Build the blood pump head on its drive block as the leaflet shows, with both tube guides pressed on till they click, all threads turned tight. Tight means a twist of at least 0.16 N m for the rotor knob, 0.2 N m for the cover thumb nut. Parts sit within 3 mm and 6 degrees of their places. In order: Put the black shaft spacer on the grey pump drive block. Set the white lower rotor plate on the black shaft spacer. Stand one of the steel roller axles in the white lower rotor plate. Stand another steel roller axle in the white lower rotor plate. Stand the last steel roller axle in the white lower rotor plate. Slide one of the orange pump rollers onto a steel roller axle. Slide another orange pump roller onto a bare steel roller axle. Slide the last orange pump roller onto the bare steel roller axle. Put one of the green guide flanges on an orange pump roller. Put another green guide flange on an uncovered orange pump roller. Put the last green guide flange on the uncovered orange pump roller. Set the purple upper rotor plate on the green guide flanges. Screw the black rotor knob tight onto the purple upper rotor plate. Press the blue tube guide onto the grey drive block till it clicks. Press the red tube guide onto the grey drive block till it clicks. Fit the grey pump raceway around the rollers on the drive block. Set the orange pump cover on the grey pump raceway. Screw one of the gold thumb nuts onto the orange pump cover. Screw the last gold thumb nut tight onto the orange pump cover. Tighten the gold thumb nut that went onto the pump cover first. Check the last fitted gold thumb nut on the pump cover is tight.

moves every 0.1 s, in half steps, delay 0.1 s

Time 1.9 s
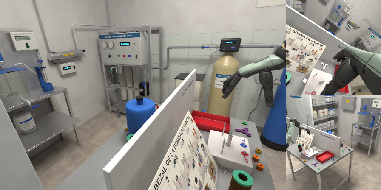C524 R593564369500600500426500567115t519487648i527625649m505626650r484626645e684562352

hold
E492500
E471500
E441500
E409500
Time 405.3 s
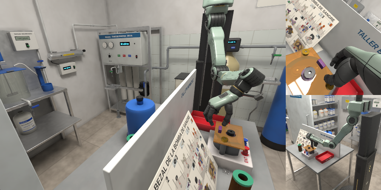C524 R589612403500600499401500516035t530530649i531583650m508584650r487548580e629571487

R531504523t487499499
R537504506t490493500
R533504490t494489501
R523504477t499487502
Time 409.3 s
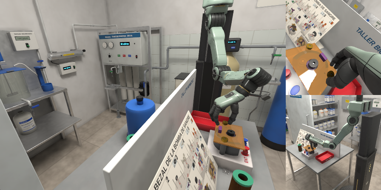C524 R597612403500600500401500515042t519523649i531583650m508584650r487548580e632571487

R488500485t502507499
R480500482t502508499
R473500489t502510499
R470500500t501511499
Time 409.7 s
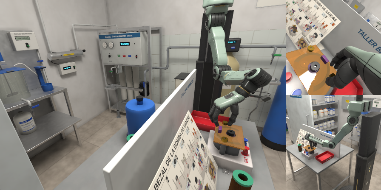C524 R595612400500600500401500515042t522523649i531583650m508584650r487548580e631570485

R469500514t498511498
R477500527t496509498
R492500535t494505499
R510500533t494501500
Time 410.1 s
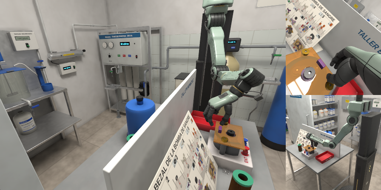C524 R589612404501600500401501516029t523535647i531583650m508584650r487548580e629571486

R525500521t497496501
R531502504t499493501
R529502493t500491501
R526502483t502488502
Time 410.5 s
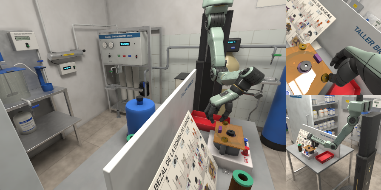C524 R593612408500600500401500516027t516538647i531583650m508584650r487548580e630574491

R519500474t504488502
R511498473t507490502
Rt509495501i500498499
Rt508500501i500494499
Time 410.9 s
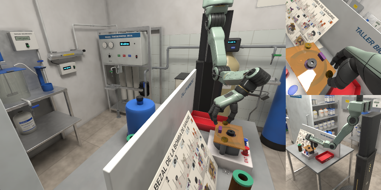C524 R597612404500600500401500516045t517522649i531589651m508584650r487548580e632572488

Rt505503500i500492498
Rt503505500i500491498
R499500488t502507500i500490498
R492500481t502508500i500493499
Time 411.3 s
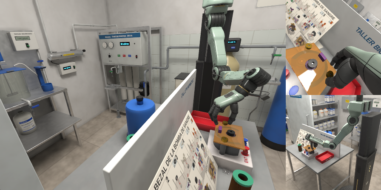C524 R597612404500600500401500516042t522522649i531583649m508584650r487548580e632572487

R480500482t501508499i500501500
R473500489t500508499i500503501
R470500501t498508499i500503501
R467500514t497509498
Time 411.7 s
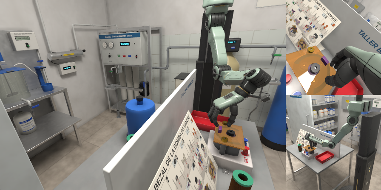C524 R593612400500600500401500515038t524526649i531582650m508584650r487548580e631569484

R477500525t495505499
R494500535t493504499
R510500535t492501499
R525502525t492497500
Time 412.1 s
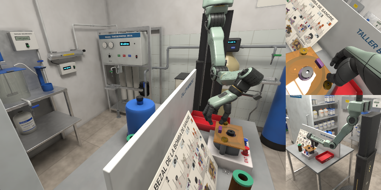C524 R589612405500600500401501516028t523536648i531583650m508584650r487548580e629572488

R531502506t495494500
R531502492t497492501
R522500483t500492501
R517500476t503489502
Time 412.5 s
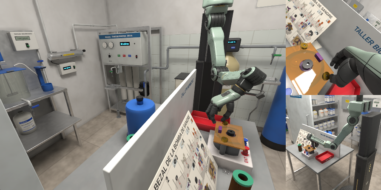C524 R595612407500600500401500516027t513537646i531583650m508584650r487548580e631573490

R513500476t506486503
R508500481t511487503
Rt513493502
Rt508499501
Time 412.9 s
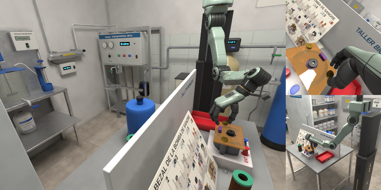C524 R597612403500600500401500515042t518523649i531583650m508584650r487548580e632572488

Rt501504500
Rt498506500
R500500502t497506499
Rt497507499
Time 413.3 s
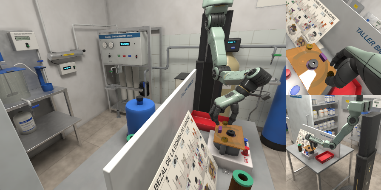C524 R597612403500600500401500515041t522524650i531583650m508584650r487548580e632571487

Rt497507499
R496500504
Rt498507499
Rt497508498
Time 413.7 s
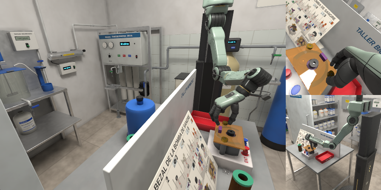C524 R597612403500600500401500516040t521525649i531583650m508584650r487548580e632571487

Rt497509498
R502500502t497509498
R510500501t497509498
R514500500t498509498
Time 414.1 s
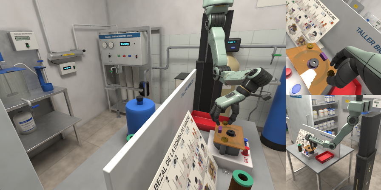C524 R598612403500600500401500516037t519528648i531583650m508584650r487548580e632571487

R514500498500494500500
R508502499500464500500t499504500
R502502500500432500500t500501500
R500502504500418500500t501496501
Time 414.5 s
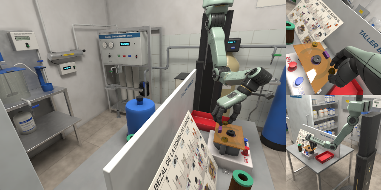C524 R600612403500600500400500497030t518535647i531583650m508584650r487548580e633573490

R500502504500418500500t502495501
R500502502498422500500t501495501
R500502500498426498500t501497501
R500502500500430498500
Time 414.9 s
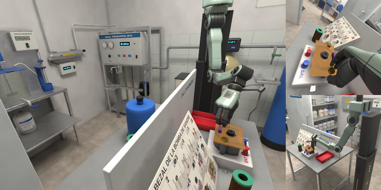C524 R600612403500600500420500440035t519530648i531583650m508584650r487548580e631581505

R498502500500432500500
R498502500498432500500i500501500
R500502500498434498500
R500502500500436498500
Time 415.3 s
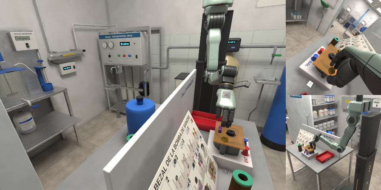C524 R600613403499600500461500408036t519529649i531584650m508584650r487548580e627583512

R498500500500434498500
R498500500500434500500
R498502500500432500500
R500500500502430498500i500499500
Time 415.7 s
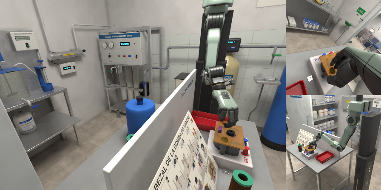C524 R600613403499600500512500401036t519529649i531584650m508584650r487548580e622582510

R498500500502428498500
R498500500500436500500
R498500500500464500500
R500500500
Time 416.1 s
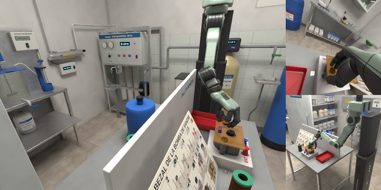C524 R600612403500600499557500418036t520529649i531583650m508584650r487548580e615577501

hold
R500500500500500500500t500503500i500498500m500498500
Rt500506500i500495500m500495500
Ri500495500
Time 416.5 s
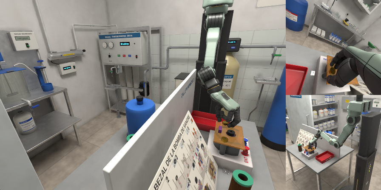C524 R600612403500600500559500419033t520530649i531582650m508583650r487548580e614576500

Rt500505500i500495500m500495500
Rt500505500i500495500m500495500
Rt500505500i500495500m500495500
Rt499505500i500495500m500501500
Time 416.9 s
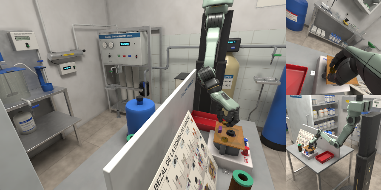C524 R600612403500600500559500419021t520537649i531576650m508577650r487548580e614576500

Rt499505500i500500499m500501500
Rt501511497i499494498m500494498r500500499
R500502500t503526490i498487495m499485494r500500497
Rt505538481i497479492m499479490r500500496
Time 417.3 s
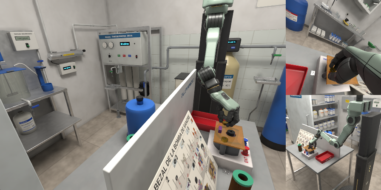C524 R600612403500600500559500419016t520540649i531575650m508576650r487548579e614576500

Rt505539481i496479492m499480490
Rt505539481m499480491r500500497
Rr500500497
Ri497479492r500500497
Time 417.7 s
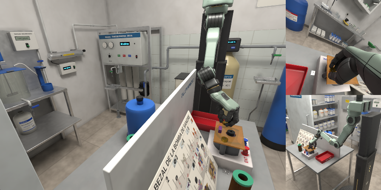C524 R600612403500600500559500419014t520541648i530573649m508574649r487548575e614576500

Rr500501497
Rr500501497
R502500500500510500500
R502500500500538500500r500501497
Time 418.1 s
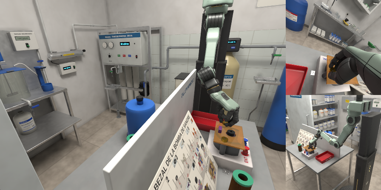C524 R600613403500600500558500418013t520541648i532572649m507573649r487549571e614576500

R502500500500564500500
R502500500500572500500
R500500498500570500500r500502499
R500500498500570502500
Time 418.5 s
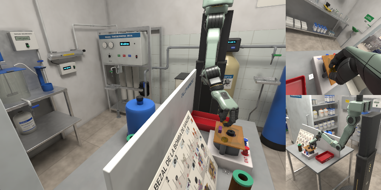C524 R600613404501600500516500401012t517541648i532571649m507574649r487550568e620581508

R500500498500568502500t510539482
R500500498500566500500
R498500500500566500500
R498500500500566502500
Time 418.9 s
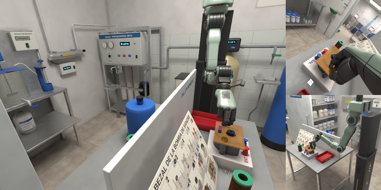C524 R601613403501600500465500406012t516541648i532571649m507574649r486552568e626583512

R498500500500550502500t512539481
R496500500500524500500
hold
Rt515539481m499479490
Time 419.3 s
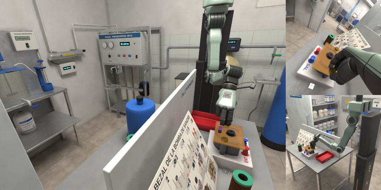C524 R601613403500600499440499420012t514542648i533570649m508575650r486552568e629583511

hold
R496500500502514500500
R496500500502534500500t516539481
R494500501500534500500
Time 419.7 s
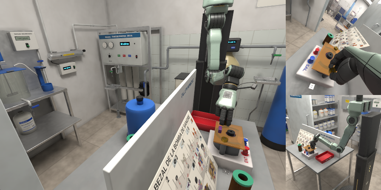C524 R601613403500600499434500425012t515542648i533570649m507575650r486552568e629583510

R494500501500518500500
Rt517540480i494482492
hold
hold
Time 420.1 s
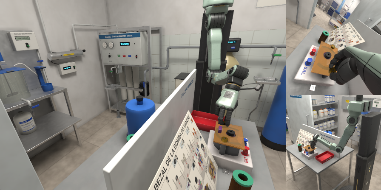C524 R601613403500600499426499433012t515541648i532570649m507575650r486552568e630582509

R494500503502516500500t518540480
R494500503502536500500
R494500503502536500500
Rt519540480m500479489
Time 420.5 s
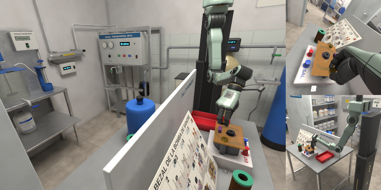C524 R601613403500600499417499444013t515541648i531571649m507575650r486552568e631581506

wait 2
Rt515530488i497486495m500485493
Rt505509498i499496499m500495499
Rt500499500i500501500m500501500
hold
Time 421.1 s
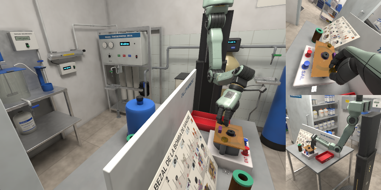C524 R601613403500600499415499447014t515541648i532571649m507575650r486552568e631581505

Rt501500500i499501500
Rt501501500i499500500m500501500
Rt500499499i499502499m500504500
Rt502493499i500506499m500507500r500498504
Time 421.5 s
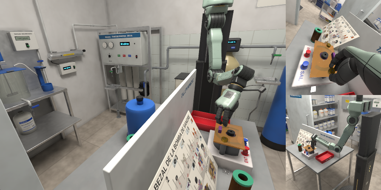C524 R600612403500600500414500448019t515537649i531575650m507576650r486552568e631581505

Rt504488499i499511499m501510500r500497507
Rt504491500i500510500m501506500r500497508
Rt502497501i500504501r500499506
R500500500t501501501i500499501r500500505
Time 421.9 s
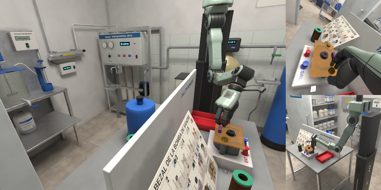C524 R600613403500600500414500449038t518528648i531585649m507585650r487549574e631581505

Rm501499501r500500503
Rm501499500
Ri500499500
Rm500499500r500500501
hold
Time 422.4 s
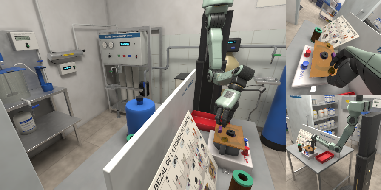C524 R600613403500600500414500448036t519529649i531584650m508584650r487549580e631581505

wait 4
R502502498
hold
hold
R500498500
R500482500
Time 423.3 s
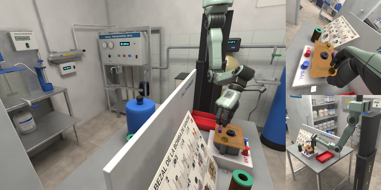C524 R601613403500600500414500448036t519529649i531583650m508584650r487549580e631581504

R500464498
R495462493500490498500
R492470485502478498500
R488484479502470498500
